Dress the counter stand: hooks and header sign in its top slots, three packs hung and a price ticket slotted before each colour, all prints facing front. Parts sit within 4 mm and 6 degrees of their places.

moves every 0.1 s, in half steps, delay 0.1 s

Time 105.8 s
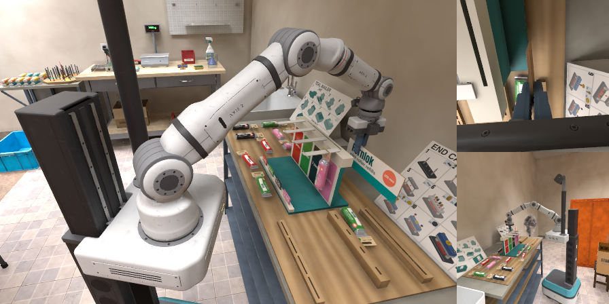C530 R613611447500600500598500518003e534521407

R471444587
R470444586
R467446587
R465448586
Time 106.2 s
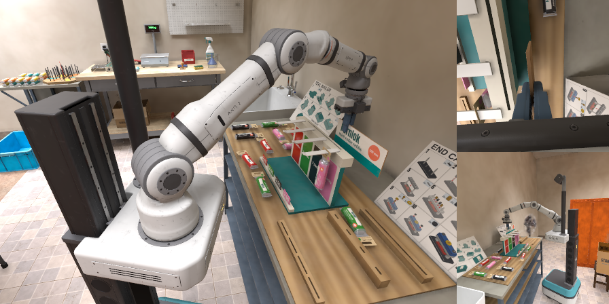C530 R607599466500600500598500518003e530522416

R461450586
R454454585
R447458581
R442468573
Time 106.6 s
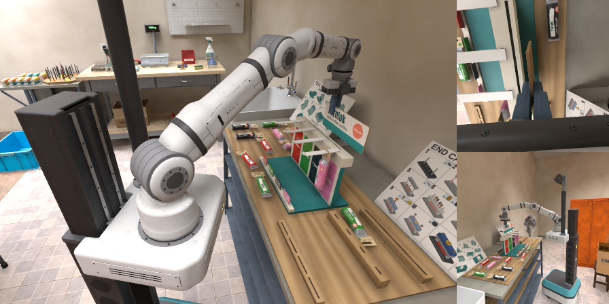C530 R599588484500600500598500518003e527527425

R454494552
R472516530
R491518513
hold
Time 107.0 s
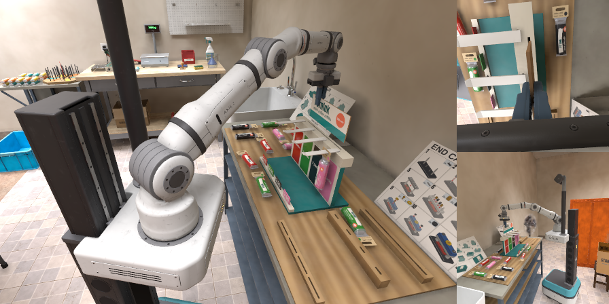C530 R590586496500600500598500518003e523528431

R498500499
hold
hold
R500510500497500501500
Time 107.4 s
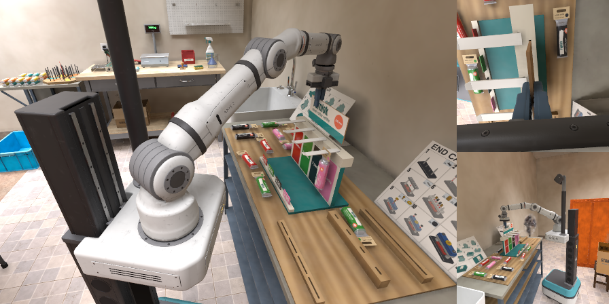C530 R589587496500600500598500518003e523528431

R498522499496500500500
R498524499
R500518500498500499500
R500514500
